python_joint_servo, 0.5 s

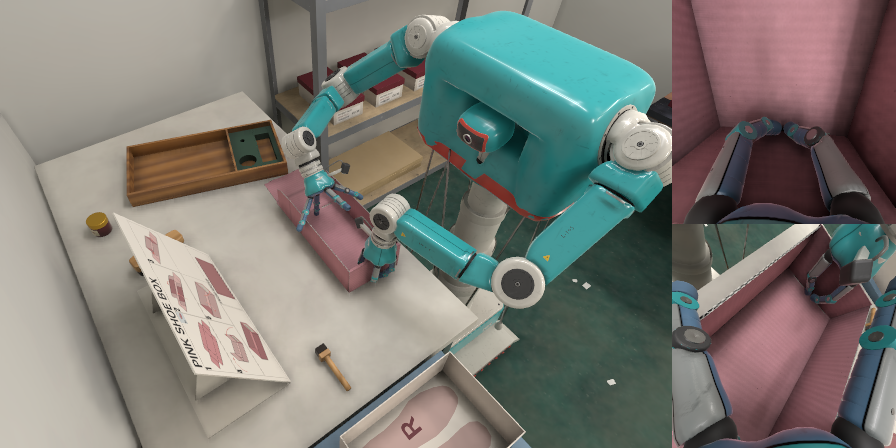R joints 19 46 -30 104 88 -69 30, 386 -188 69, -1 71 -71, 100 1 -1, 126, tips 0 -97 107, 104 0 100, 0 101 104, -103 0 102. L joints 48 8 -62 87 40 -94 119, 384 -11 17, 10 -3 -99, -71 -71 -5, 10, tips 0 9 125, 13 0 123, 0 -14 125, -15 0 125. Torso joints 502. Base. Camera 829 448 927, -38 -54 -75, -81 58 0
right.servo_j([0.337, 0.809, -0.518, 1.808, 1.536, -1.211, 0.516])
right.gripper.move(0.126)
right.move_thumb(0.000, -0.097, 0.107)
right.move_index(0.104, 0.000, 0.100)
right.move_middle(0.000, 0.101, 0.104)
right.move_ring(-0.103, 0.000, 0.102)
left.servo_j([0.833, 0.142, -1.084, 1.510, 0.700, -1.637, 2.082])
left.gripper.move(0.010)
left.move_thumb(0.000, 0.009, 0.125)
left.move_index(0.013, 0.000, 0.123)
left.move_middle(0.000, -0.014, 0.125)
left.move_ring(-0.015, 0.000, 0.125)
torso.move(0.502)
base.move(0.000, 0.000, 0.000)

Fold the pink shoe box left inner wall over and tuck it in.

right.servo_j([0.332, 0.803, -0.517, 1.795, 1.540, -1.205, 0.498])
right.move_thumb(-0.001, -0.093, 0.110)
right.move_index(0.105, 0.000, 0.099)
right.move_ring(-0.102, 0.000, 0.102)
left.servo_j([0.824, 0.133, -1.102, 1.475, 0.684, -1.610, 2.076])
left.gripper.move(0.029)
left.move_thumb(0.000, 0.021, 0.122)
left.move_index(0.015, 0.000, 0.123)
left.move_middle(0.000, -0.023, 0.123)
left.move_ring(-0.022, 0.000, 0.123)
torso.move(0.501)
